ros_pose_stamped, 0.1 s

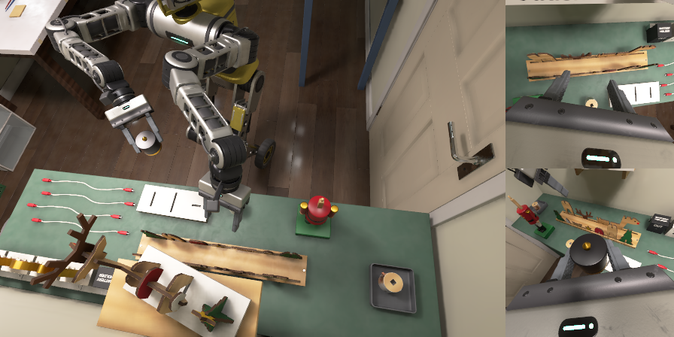R 489 175 293, 43 71 -55, 86 -52 0, 56. L 566 463 262, 50 3 -87, 6 -100 0, 70. Base. Camera 641 676 941, -31 -29 -91, -50 86 -10
right_pose: {position: {x: 0.4886, y: 0.1748, z: 0.2931}, orientation: {x: -0.767, y: -0.432, z: -0.413, w: 0.233}}
right_gripper: {position: 0.0558}
left_pose: {position: {x: 0.5657, y: 0.4635, z: 0.2623}, orientation: {x: -0.966, y: -0.031, z: -0.258, w: 0.008}}
left_gripper: {position: 0.0697}
base: {forward: 0.0000, left: 0.0000, turn_left: 0.000}

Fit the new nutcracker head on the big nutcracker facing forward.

right_pose: {position: {x: 0.4890, y: 0.1763, z: 0.2922}, orientation: {x: -0.767, y: -0.432, z: -0.414, w: 0.233}}
right_gripper: {position: 0.0420}
left_pose: {position: {x: 0.5654, y: 0.4650, z: 0.2621}, orientation: {x: -0.966, y: -0.031, z: -0.258, w: 0.008}}
base: {forward: -0.0168, left: 0.0009, turn_left: -0.047}
